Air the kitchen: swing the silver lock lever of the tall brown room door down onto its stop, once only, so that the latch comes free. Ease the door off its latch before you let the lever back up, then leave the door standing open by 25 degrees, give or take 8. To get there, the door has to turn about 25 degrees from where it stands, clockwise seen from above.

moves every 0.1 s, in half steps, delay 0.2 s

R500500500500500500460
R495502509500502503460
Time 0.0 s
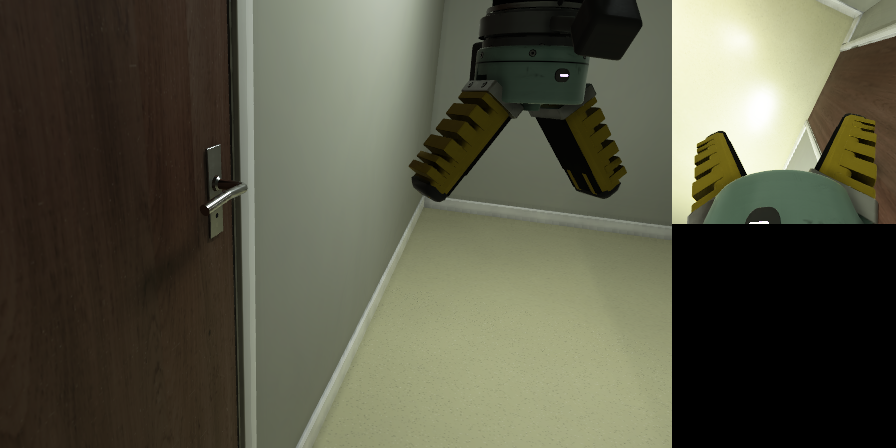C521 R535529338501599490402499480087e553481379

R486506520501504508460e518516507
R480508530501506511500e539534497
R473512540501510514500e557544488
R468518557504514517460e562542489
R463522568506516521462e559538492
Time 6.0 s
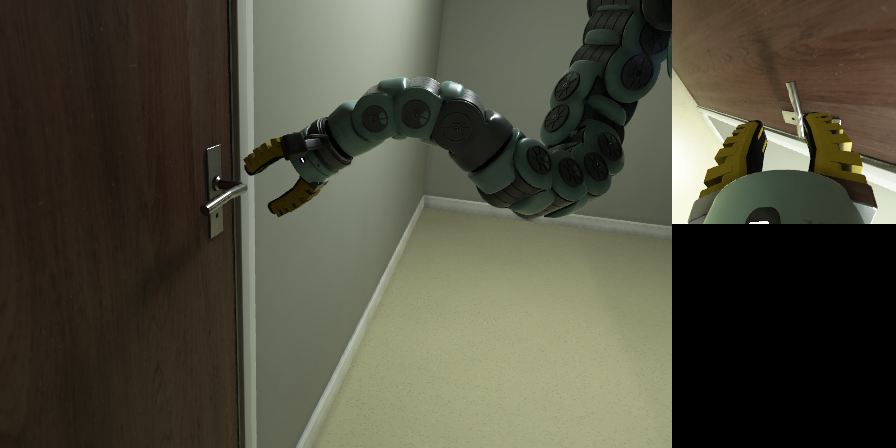C521 R481553422424559528446419524042e558540400

R440532528513494519460
R442534522
R445534521503496505500
R453526518500498503461
R467520514
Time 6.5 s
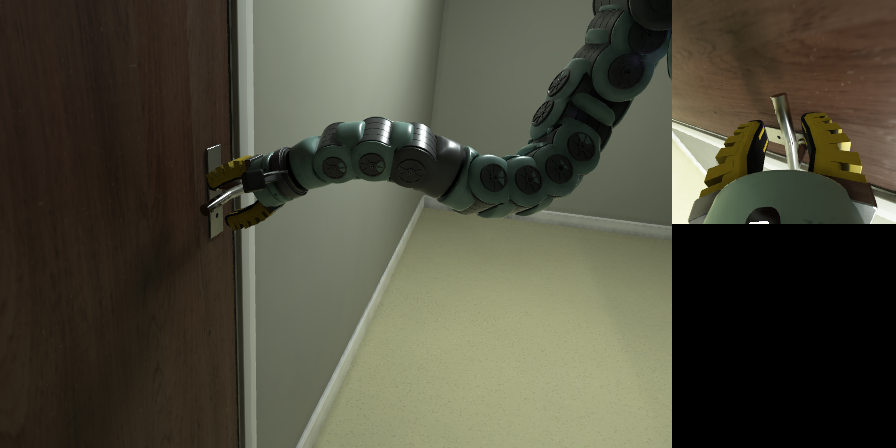C521 R464562430417546531457411514032e548547412

R482516506
R492516504
R496518502504498498500
R496522505510496495500
R496528505518492494500
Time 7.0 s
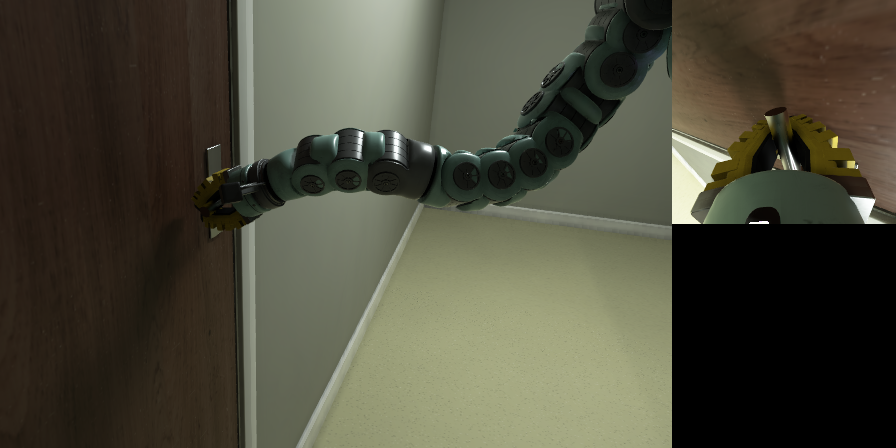C521 R459566432416545531457411513000e544548416

R496532507525488492500
R499534510530486489500
R501532511533486489500
R502532513532488488500
R505534515532488488500
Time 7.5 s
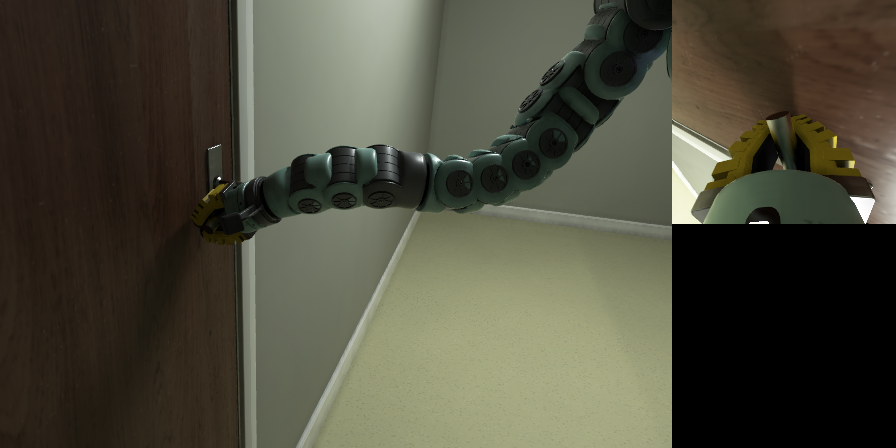C521 R458572434416544533450414489000e543550419

R507530516530488486500
R510528519527488486500
R510524516522490490500
R510522516518494491500
R508516515515496495500
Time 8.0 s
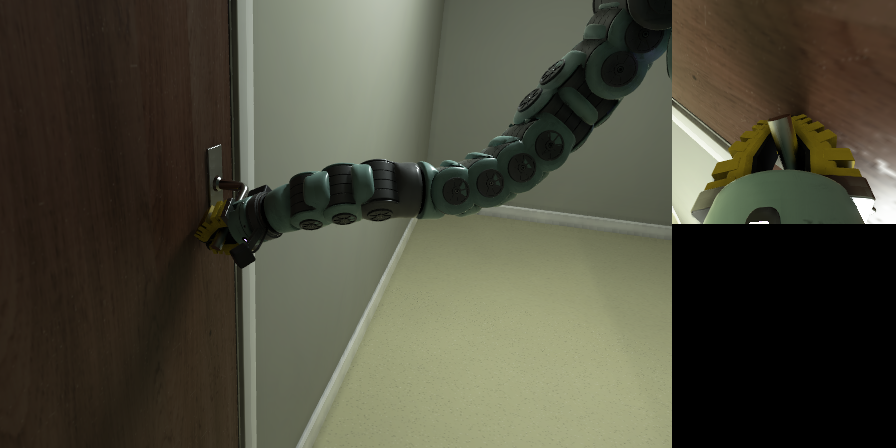C521 R459579437418544536444425465000e544553421

R508516515512498495500
R514516512508502496500
R522516508
R533516502501504498500
R542516497498506499500
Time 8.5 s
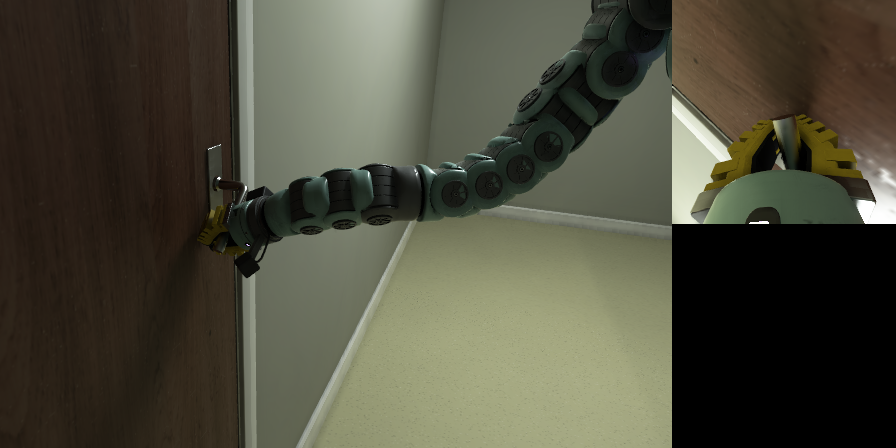C521 R460579438419544539442430457000e544553420

R551516493500508500500
R557514488500510500500
R564510481496510502500
R567506470488512505500
R568498460480512512500
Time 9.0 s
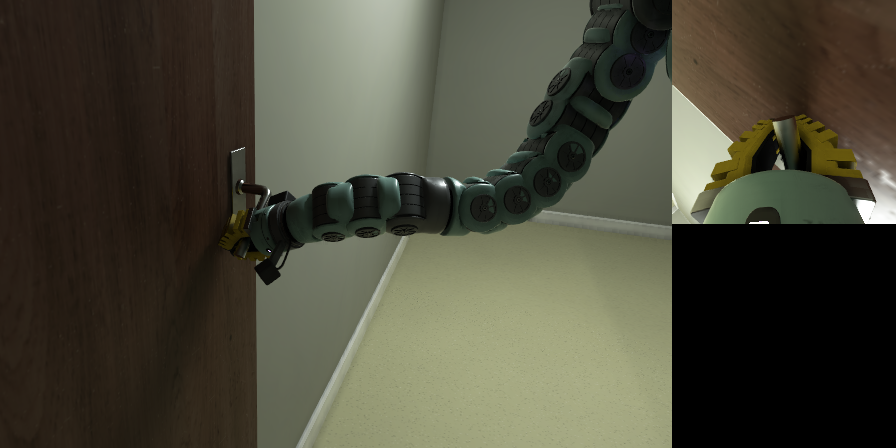C521 R471580433421544543440430462000e554557414

R566490451473510516500
R565484442470510519500
R565478439469510521500
R563478438469512521500
R562476440469512524500
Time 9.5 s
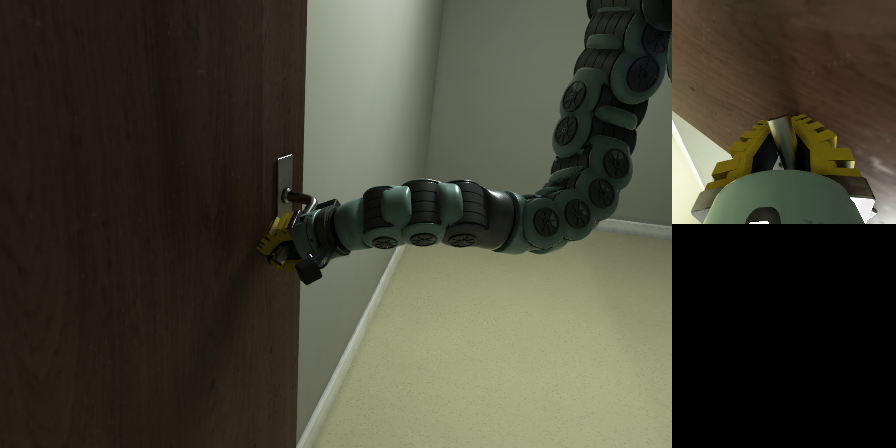C521 R487576420419544540447417484000e571559404

R559474440472512524500
R558474441475510523500
R554476443478510523500
R551478449480512520500
R547480454483512517500
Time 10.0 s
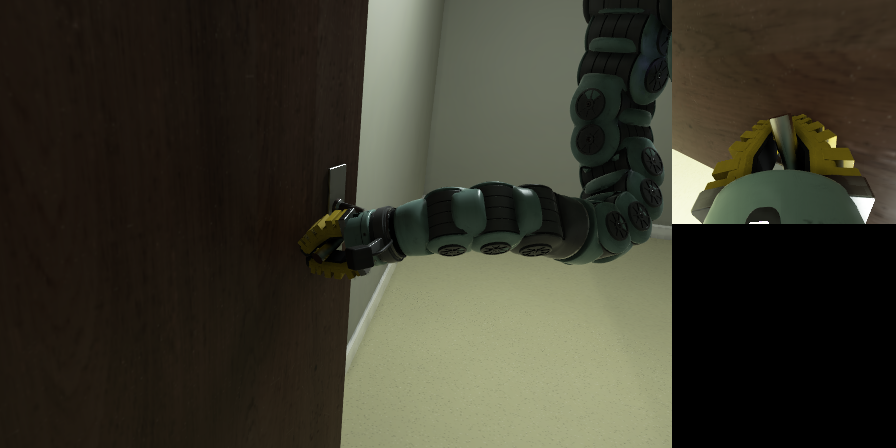C521 R502570406415537538463407509000e586558397

R541484458487510515500
R534488466491508511500
R527490471495506509500
R520490480
R512492486500502503500
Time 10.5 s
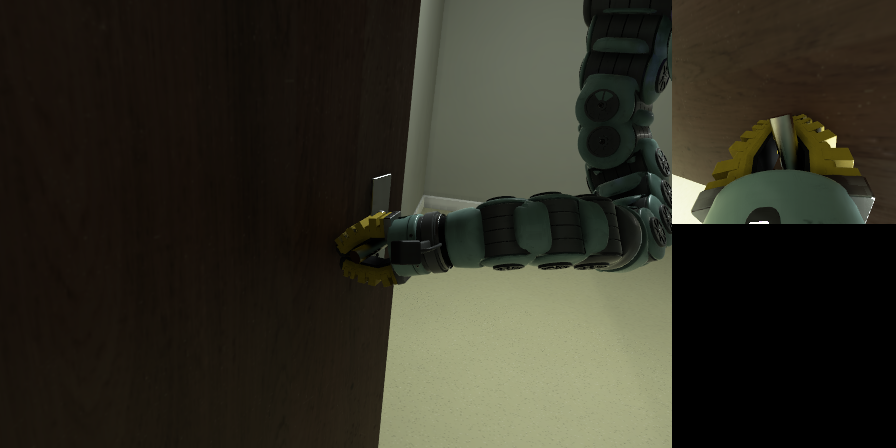C521 R511566397414533540474406521000e592558394

R505494494
R501498498500502500500
hold
hold
hold
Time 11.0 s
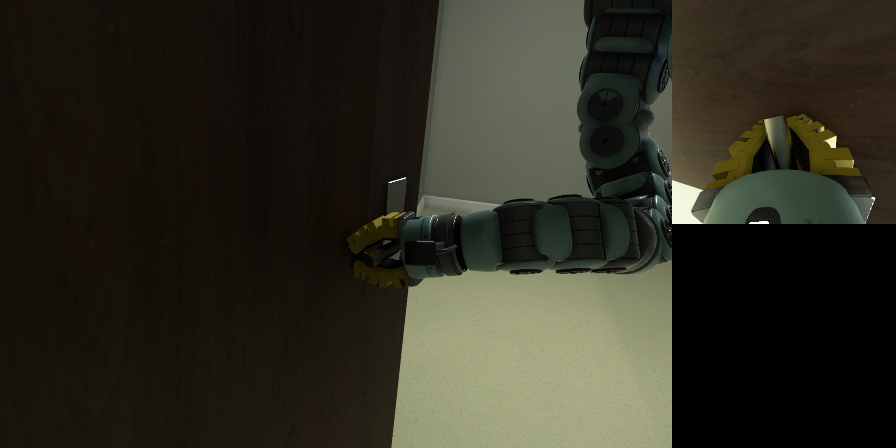C521 R514565394415531542476405522000e593558392

R511494493500500500516
R520488488500502500529
R518490489
R507496495
hold
hold
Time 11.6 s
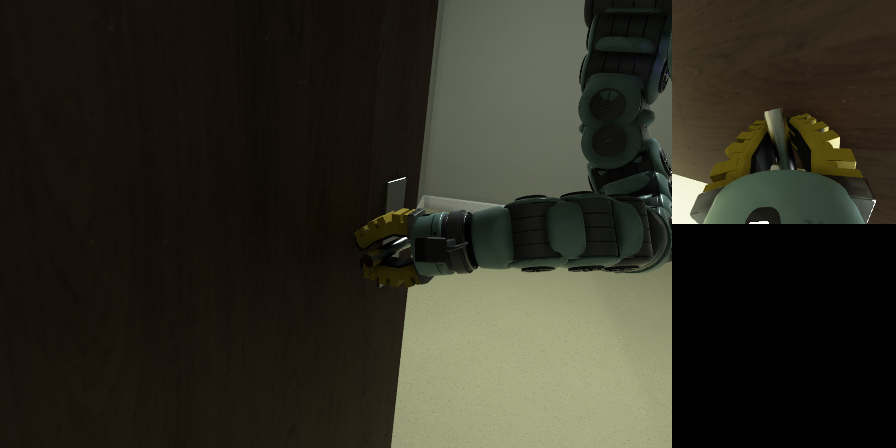C521 R516563392415532542476406522012e595557391

hold
R501500498500500500511
R514494493
R529490485500500500521
R546486476
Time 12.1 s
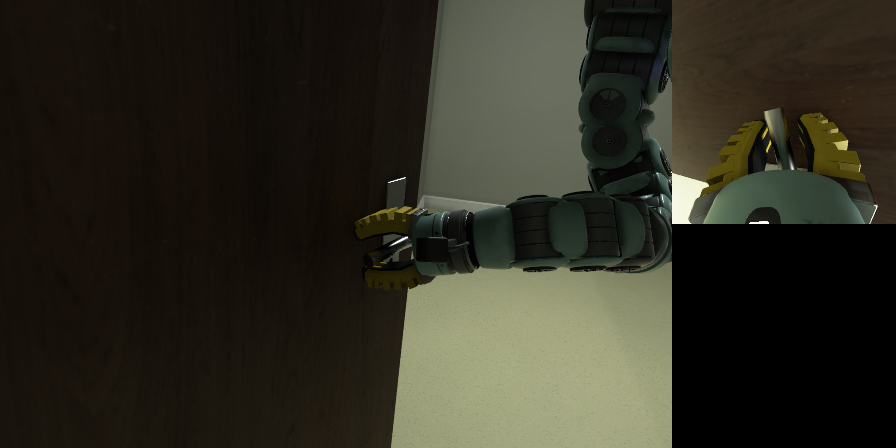C521 R516563392415532542476405522031e595557391

R556486471
R561490468
R561498468
R555504473
R542506478
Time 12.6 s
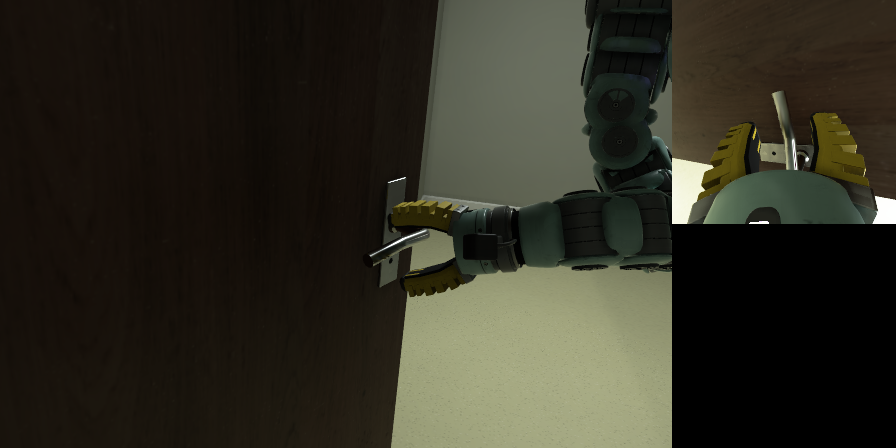C521 R528560387415532542476406522053e603555390

R525504489
R510502495
hold
hold
hold
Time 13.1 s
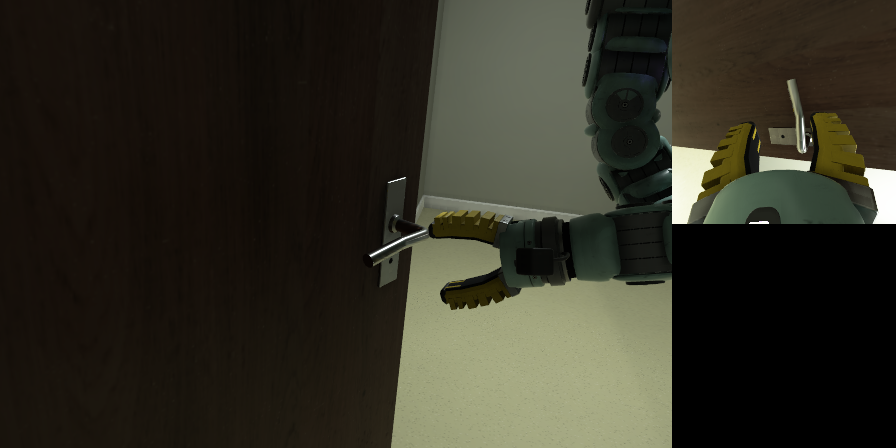C521 R537561382415532542476406522053e609555389

hold
hold
hold
hold
hold
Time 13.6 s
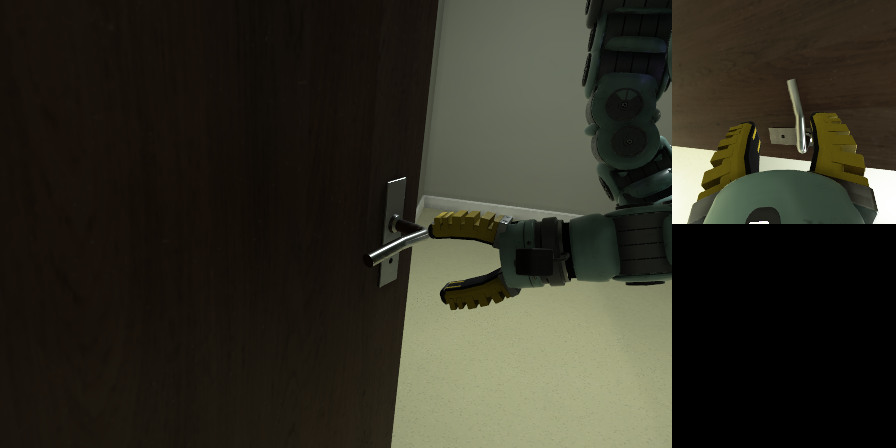C521 R537561382415532542476406522053e609555389

hold
hold
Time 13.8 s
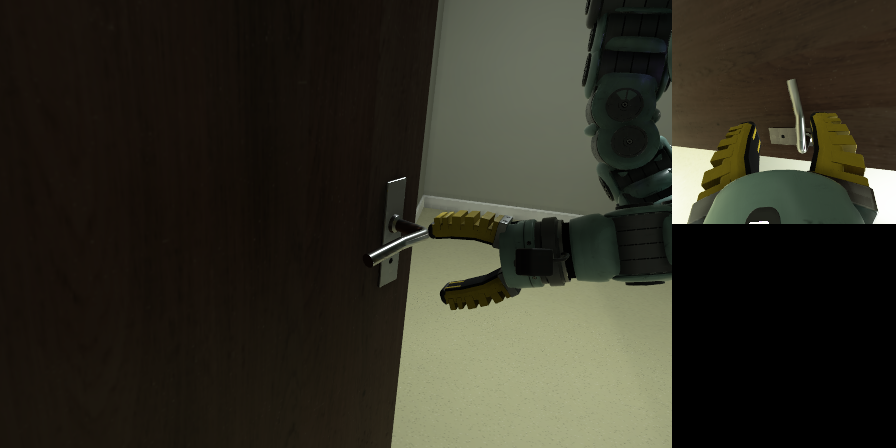C521 R537561382415532542476406522053e609555389

hold
hold
hold
hold
hold
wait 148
done
